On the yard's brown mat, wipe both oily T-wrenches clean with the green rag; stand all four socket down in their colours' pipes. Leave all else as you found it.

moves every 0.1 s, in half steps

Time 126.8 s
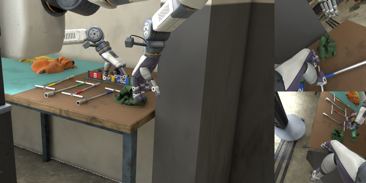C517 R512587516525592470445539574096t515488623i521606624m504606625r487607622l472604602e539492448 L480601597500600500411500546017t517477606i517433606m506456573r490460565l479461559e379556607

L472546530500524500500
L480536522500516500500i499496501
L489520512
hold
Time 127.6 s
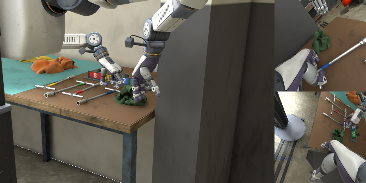C517 R512587516525592470445539574096t515488623i521606624m504606625r487607622l472604602e539492448 L477607601500600499417501556020t517477606i517429607m506456574r490460566l478461560e378557607

L500520500501500502500
L500526500t500496500i500505500
L501526502i500505500
L500522500t500498500i500505500
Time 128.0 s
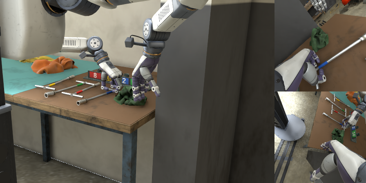C517 R512587516525592470445539574096t515488623i521606624m504606625r487607622l472604602e539492448 L477613601499600500417499556012t517473606i518435608m506456574r490460566l478461560e379559606

L500516500t500498500i500505500
L500508500t500497500i500505500
Lt500497500i500505500
Lt500497500i500505500
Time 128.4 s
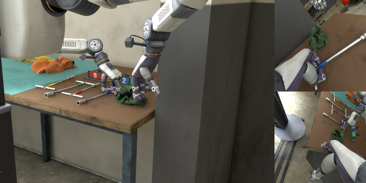C517 R512587516525592470445539574096t515488623i521606624m504606625r487607622l472604602e539492448 L477614601500600500417500556005t517469606i518441608m506456574r490460566l478461560e379559605

Lt500497500i500505500
Lt500496500i500504500
Li500504500
Lt501500500i500500501
Lt501495497i501506497m500500499r500500499l501500499
Lt502487493i503512492m500500497r500500497l501500497
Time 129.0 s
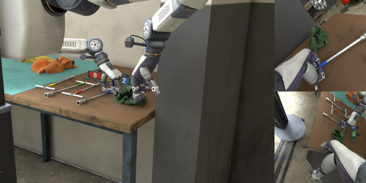C517 R512587516525592470445539574096t515488623i521606624m504606625r487607622l472604602e539492448 L477614601500600500417500556001t517466606i519444608m506456574r490460566l478461560e379559605

Lt502483489i504516488
L498500500502500499500t502484491i503515490m500500497r500500497l501500497
L500490500505500497500t502484491i504517489m500500497r500500497l501500498
L500476500510500494500m500500497r500500497l500500498
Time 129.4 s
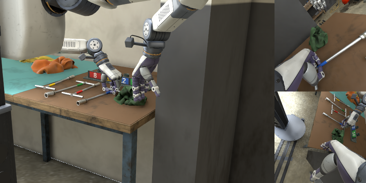C517 R512587516525592470445539574096t515488623i521606624m504606625r487607622l472604602e539492448 L477614601500600501417499556000t518463605i519445607m506456570r490460563l479461556e378560605

L502458500517500490500t502484491m500500497r500500497l500500498e478484515
L500446498522500487500m500500497r500500497l500500498e473480518
L501438496528500488500
L499438496534498490500m500500497r500499498l500499498
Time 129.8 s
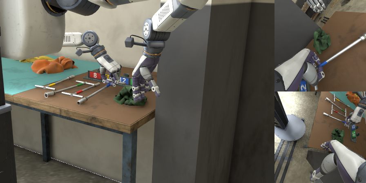C517 R512587516525592470445539574096t515488623i521606624m504606625r487607622l472604602e539492448 L477603601508598518417497555000t518463605i519446608m506456566r490460559l479461553e373556609

L500440498535496492500
L500440498535494492500
L500442498537494493500m500499499r499499499l500499499
L499446498537494493500
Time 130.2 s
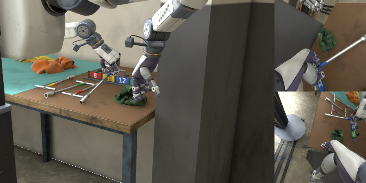C517 R512587516525592470445539574096t515488623i521606624m504606625r487607622l472604602e539492448 L477590602513589544414488550000t518463605i519446608m506456564r490459557l479459552e372552611

L500446498535492492500
L501448496535492490500m500499499r500499499l500499499
L501452496535492490500
L501454496535490492500
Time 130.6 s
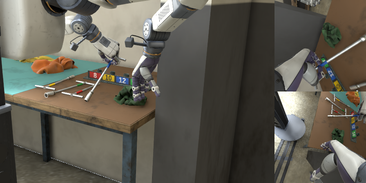C517 R512587516525592470445539574096t515488623i521606624m504606625r487607622l472604602e539492448 L477578602515574566411482541000t518463605i519446608m506455563r490458556l478458551e375551611

L500456498535488490500
L500460498534488490500
L499464498534488490500
L500466498534488488500
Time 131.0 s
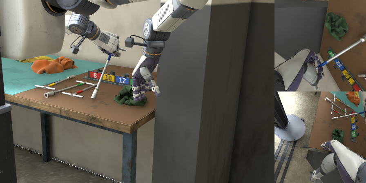C517 R512587516525592470445539574096t515488623i521606624m504606625r487607622l472604602e539492448 L477570603513556582407480529000t518463605i519446608m506455562r490458556l478458551e380551611

L501470496535488486500
L500474498533486486500
L500478498532486488500
L500480500533484486500
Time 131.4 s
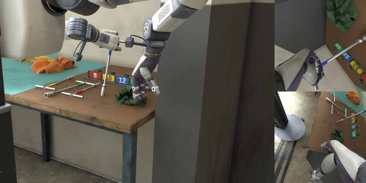C517 R512587516525592470445539574096t515488623i521606624m504606625r487607622l472604602e539492448 L477562603508530595402484514000t518464605i519446608m506455562r490458556l478458551e385553608

L500484498531484485500e525504490
L500488500531486485500t501484491i504517487r500499500
L503486505529486483500
L506482516525486484500
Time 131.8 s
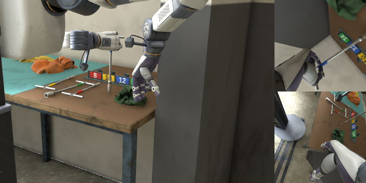C517 R512587516525592470445539573096t515488623i521606624m504606625r487607622l472604602e539492448 L477559603501510600400493502000t518464605i519446608m506455562r490458556l478458551e389554606

L520466542
L529450571502496499500e504460526
L536446587498498501500e500452531
L536452592496500501500e497456528
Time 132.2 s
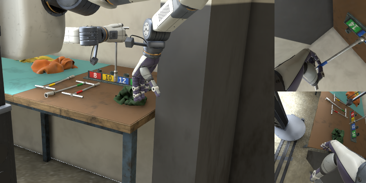C517 R512587516525592470445539574096t515488623i521606624m504606625r487607622l472604602e539492448 L483549617495502600400499495000t518464605i519446608m506455562r490457556l478458551e391548610

L536470592496502501500e495464521
L537486590496502501500e496472516
L533498581496502501500e499480510
L527502565e502484507
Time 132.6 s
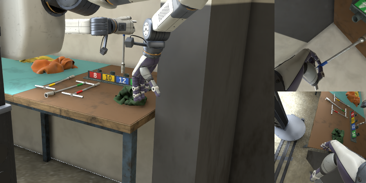C517 R512587516525592470445539574096t515488623i521606624m504606625r487607622l472604602e539492448 L490545636495505600400498495000t518464605i519446608m506455562r490457556l478458551e391542613

L518502544498502501500
L510502527
L505500512
L501500502
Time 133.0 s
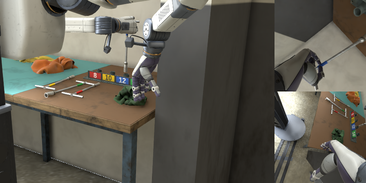C517 R512587516525592470445539573096t515488623i521606624m504606625r487607622l472604602e539492448 L493546643496506600400497496000t518464605i519446608m506455562r490457556l478458551e392540613

hold
hold
hold
Lt501485492i504518486
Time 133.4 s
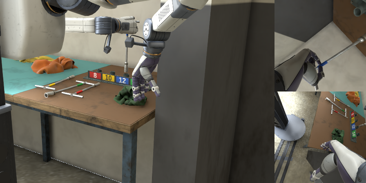C517 R512587516525592470445539574096t515488623i521606624m504606625r487607622l472604602e539492448 L493546643496506600400497496000t518464605i519446608m506455562r490457556l478458551e391540613

L502500499
L502506499
L500510498
L498510500
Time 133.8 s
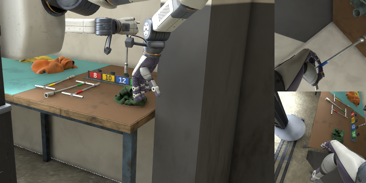C517 R512587516525592470445539574096t515488623i521606624m504606625r487607622l472604602e539492448 L493547643496506600400497496000t518464605i519446608m506455562r490457556l478458551e392541613

L498510500
L500512500
L500512498
L500514498
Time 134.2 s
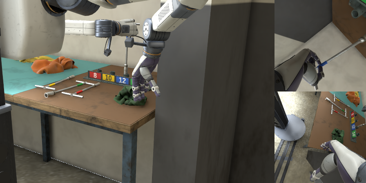C517 R512587516525592470445539574096t515488623i521606624m504606625r487607622l472604602e539492448 L493548643496505600400497496000t517464605i519446608m506455562r490457556l478458551e392542613

L500498500
hold
hold
hold
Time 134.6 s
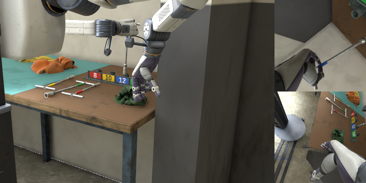C517 R512587516525592470445539573096t515488623i521606624m504606625r487607622l472604602e539492448 L493548643496506600400497496000t517464605i519446608m506455562r490457556l478458551e392542613

hold
hold
L500490500
L500482500
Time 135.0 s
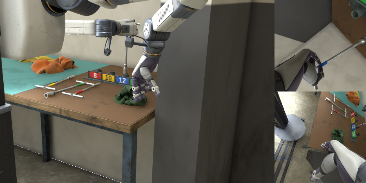C517 R512587516525592470445539574096t515488623i521606624m504606625r487607622l472604602e539492448 L493548642496506600400497496000t517464605i519446608m506455562r490457556l478458551e392541613

L500484500
hold
hold
L500498500
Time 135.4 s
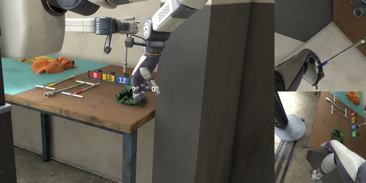C517 R512587516525592470445539574096t515488623i521606624m504606625r487607622l472604602e539492448 L493546643496506600400497496000t517464605i519446608m506455562r490457556l478458551e392541613

hold
L500496500499500496500
L500496500498500493500
Lt502485493i504518485
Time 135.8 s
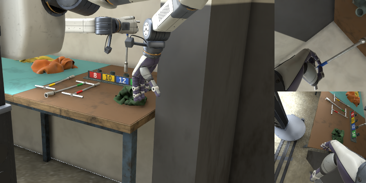C517 R512587516525592470445539574096t515488623i521606624m504606625r487607622l472604602e539492448 L493546643496506600400500496000t517464605i519446608m506455562r490457556l478458551e392541613

L500498500
hold
hold
L500500498
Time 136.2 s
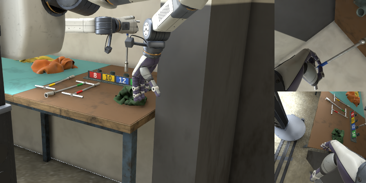C517 R512587516525592470445539574096t515488623i521606624m504606625r487607622l472604602e539492448 L494546643496507600400500496000t517464605i519446608m506455562r490457556l478458551e391541613

hold
L500504498
L500508498
L499510498
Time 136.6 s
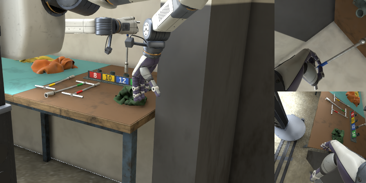C517 R512587516525592470445539574096t515488623i521606624m504606625r487607622l472604602e539492448 L494547643496507600400500496000t517464605i519446608m506455562r490457556l478458551e392542613

L498510500
L500510500
L500510500
L500510500
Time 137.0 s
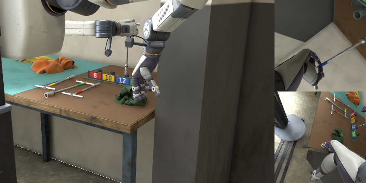C517 R512587516525592470445539574096t515488623i521606624m504606625r487607622l472604602e539492448 L494549642496507600400500496000t517464605i519446608m506455562r490457556l478458551e391543612

L498510500
L498510500
L498510500499500498500
L498510500
